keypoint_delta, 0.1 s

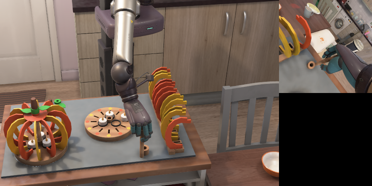R 17 962 1167, 0 100 0, 53 0 -85, 22, tips 15 28 125, 24 66 126, 6 65 126, -10 40 66, -21 39 60. Base. Camera 1076, 1 56 83, 100 -1 0

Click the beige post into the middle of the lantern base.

R500502500505499493495499508t500505500i500494500m500494500r500500500l500500500
